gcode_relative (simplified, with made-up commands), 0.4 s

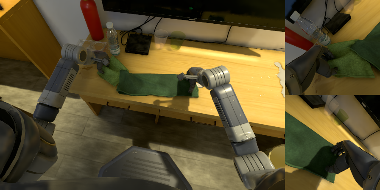R 537 -133 517, 1 0 -100, 99 15 1, 57, tips 15 11 125, 21 82 126, 4 83 126, -13 84 121, -28 86 110. L 549 309 519, 1 0 -100, -99 11 -1, 37, tips 15 -24 124, 20 -74 125, 4 -77 125, -13 -74 122, -28 -76 109. Camera 97 14 1104, 49 10 -86, 20 -98 0

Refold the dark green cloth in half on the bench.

T1 G91 G1 X-8.1 Y-34.3 Z-0.6 A-0.3 B-0.1 C-2.0 S36.5
T1 M100 (thumb) 3.7 17.7 -2.2
T1 M100 (index) -1.3 -10.3 -1.3
T1 M100 (middle) 0.2 -5.4 -1.5
T1 M100 (ring) 0.0 -7.6 0.0
T1 M100 (little) 0.0 -7.0 -0.8
T2 G91 G1 X9.7 Y-35.9 Z0.4 A-0.1 B-0.3 C-3.1 S38.3
T2 M100 (middle) -0.2 1.7 -0.6
T2 M100 (ring) 0.0 2.3 0.0
T2 M100 (little) -0.1 2.6 0.0
